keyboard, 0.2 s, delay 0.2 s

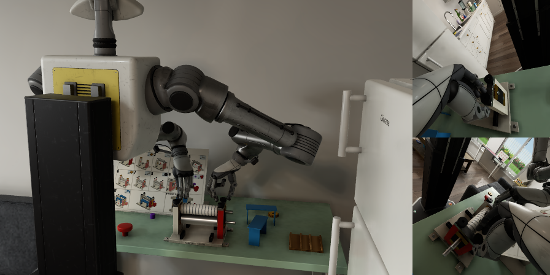R 68 555 1487, 0 100 1, -100 0 -9, 31, tips 15 27 134, 26 74 135, 6 74 135, -11 44 71. L -91 556 1522, 2 100 0, -36 1 93, 30, tips 15 -27 134, 26 -74 135, 6 -74 135, -11 -43 71. Base. Camera 707, 0 21 98, 100 -1 0

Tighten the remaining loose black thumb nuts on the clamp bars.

-
